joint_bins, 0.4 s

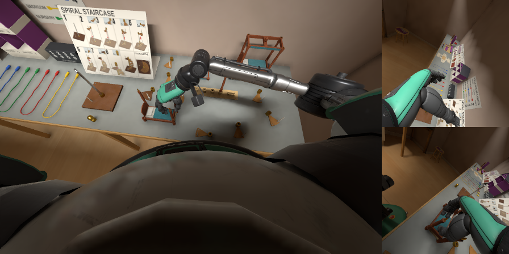R joints 48 37 -71 114 71 -60 -22, 322 35 154, -3 2 -100, 2 100 2, 26, tips 15 27 124, 23 68 125, 6 67 125, -10 40 66, -21 39 59. L joints 19 123 22 115 84 -89 153, 410 406 686, 89 0 -46, 13 -95 27, 96, tips 15 12 123, 21 -106 124, 4 -106 125, -13 -107 122, -28 -104 102. Torso joints 419. Base. Head -8 68. Camera 59 -8 603, 37 -5 -93, -14 -99 0

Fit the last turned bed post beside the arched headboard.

134 128 133 135 133 120 135 72 128 128 128 128 128 128 128 128 128 128 128 128 128 128 128 128 128 128 128 128 128 128 255 128 128 128 128 128 128 128 128 128 128 128 128 128 128 128 128 128 128 128 128 128
